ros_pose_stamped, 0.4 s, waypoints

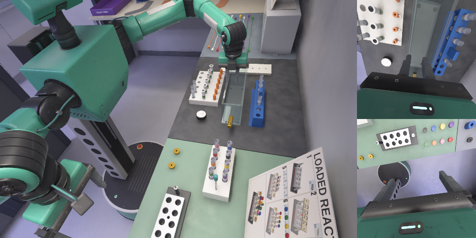R 381 -480 321, 0 0 -100, 0 -100 0, 110. L 618 201 166, 1 0 -100, 100 0 1, 27. Base. Camera 680 -546 748, -30 61 -74, 95 28 -15
right_pose: {position: {x: 0.3812, y: -0.4796, z: 0.3208}, orientation: {x: -1.000, y: 0.000, z: 0.001, w: 0.001}}
right_gripper: {position: 0.1100}
left_pose: {position: {x: 0.6176, y: 0.2012, z: 0.1665}, orientation: {x: 0.709, y: 0.705, z: 0.004, w: 0.002}}
left_gripper: {position: 0.0271}
base: {forward: 0.0000, left: 0.0000, turn_left: 0.000}

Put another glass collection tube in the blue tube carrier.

right_pose: {position: {x: 0.3810, y: -0.4796, z: 0.3209}, orientation: {x: -1.000, y: 0.000, z: 0.001, w: 0.001}}
left_pose: {position: {x: 0.4771, y: 0.2368, z: 0.1555}, orientation: {x: 0.709, y: 0.705, z: 0.000, w: 0.000}}
base: {forward: 0.0000, left: -0.0001, turn_left: 0.000}
